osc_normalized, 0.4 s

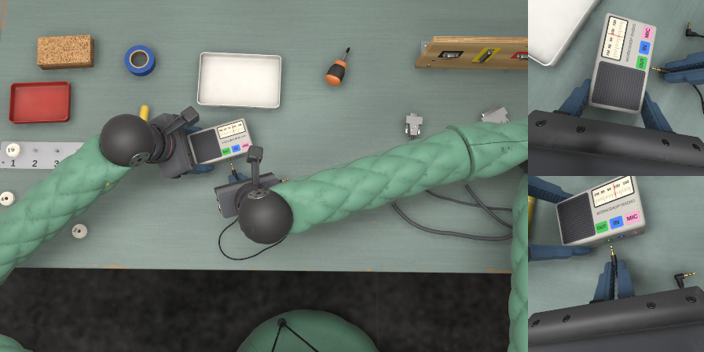R 549 236 25, 43 29 -86, 35 -92 -14, 7. L 607 311 23, 18 -47 -87, -93 -36 0, 70. Camera 366 175 1014, 19 1 -98, 7 -100 0

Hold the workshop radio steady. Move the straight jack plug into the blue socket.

[0.046, -0.083, 0.004, 0.000, 0.000, 0.000, 1.00, 0.000, 0.000, 0.000, 0.000, 0.000, 0.000, -0.08]
